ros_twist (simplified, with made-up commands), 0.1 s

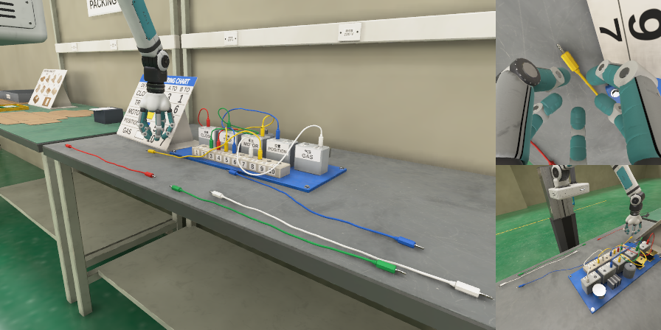R 626 250 70, -1 9 -100, 12 -99 -9, 39, tips 0 -27 146, 26 -9 146, 16 22 146, -16 22 146, -26 -8 147. Camera -80 -672 302, 77 57 -29, 59 -80 2

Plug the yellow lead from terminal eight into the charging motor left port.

twist: {linear: {x: -0.020, y: 0.078, z: -0.151}, angular: {x: -0.09, y: 0.04, z: 0.00}}
gripper: {position: 0.039}
thumb: {thumb_x: 0.000, thumb_y: 0.000, thumb_z: 0.000}
index: {index_x: 0.000, index_y: 0.000, index_z: 0.000}
middle: {middle_x: 0.000, middle_y: 0.000, middle_z: 0.000}
ring: {ring_x: 0.000, ring_y: 0.000, ring_z: 0.000}
little: {little_x: 0.000, little_y: 0.000, little_z: 0.000}
